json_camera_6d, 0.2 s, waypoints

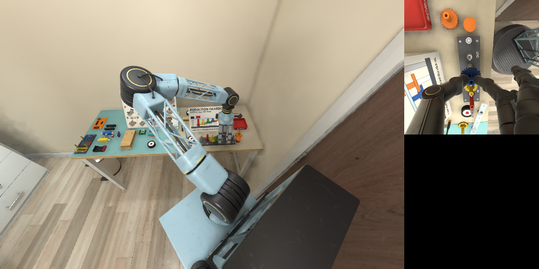R 150 -23 953, 0 68 74, -4 74 -68, 9, tips 0 -18 176, 30 94 177, 0 14 178, -30 104 173. Base. Camera 1635, 0 -64 -77
{"arm": {"position": [0.150, -0.023, 0.953], "rotation": [0.999, 0.029, -0.023, -0.037, 0.736, -0.675], "gripper": 0.009, "thumb": [0.000, -0.018, 0.176], "index": [0.030, 0.094, 0.177], "middle": [0.000, 0.014, 0.178], "ring": [-0.030, 0.104, 0.173]}, "base": [0.000, 0.000, 0.000]}

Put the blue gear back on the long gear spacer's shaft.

{"arm": {"position": [0.153, -0.024, 0.954], "rotation": [0.999, 0.021, -0.033, -0.038, 0.734, -0.678], "gripper": 0.000, "thumb": [0.000, -0.012, 0.173], "index": [0.030, 0.094, 0.177], "middle": [0.000, 0.003, 0.174], "ring": [-0.030, 0.108, 0.170]}, "base": [0.000, 0.000, 0.000]}
